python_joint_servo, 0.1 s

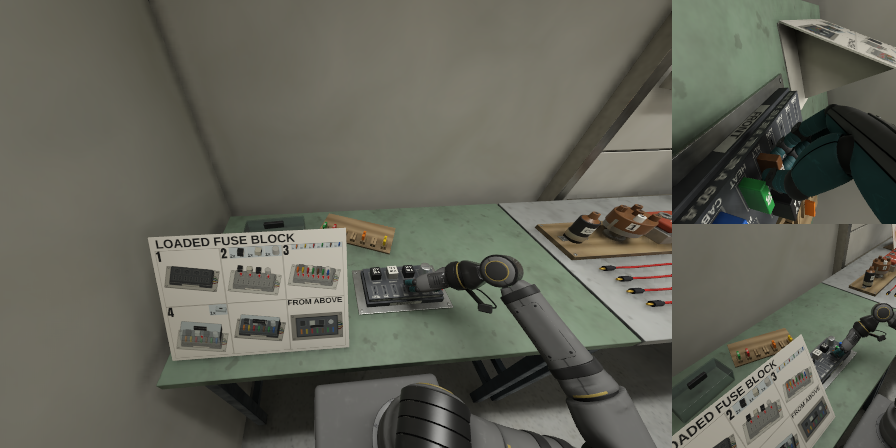R joints 115 93 108 128 -49 71 -90, 361 -102 58, 53 2 -85, -4 100 0, 8, tips 14 29 104, 18 50 105, 3 50 105. Torso joints 475. Base. Camera 23 150 596, 75 -7 -65, -9 -100 0
arm.servo_j([2.002, 1.629, 1.883, 2.235, -0.860, 1.234, -1.569])
arm.gripper.move(0.008)
arm.move_thumb(0.014, 0.029, 0.104)
arm.move_index(0.018, 0.050, 0.105)
arm.move_middle(0.003, 0.050, 0.105)
torso.move(0.475)
base.move(0.000, 0.000, 0.000)

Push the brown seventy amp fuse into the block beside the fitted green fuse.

arm.gripper.move(0.017)
arm.move_thumb(0.013, 0.024, 0.104)
arm.move_index(0.018, 0.054, 0.105)
arm.move_middle(0.003, 0.054, 0.105)
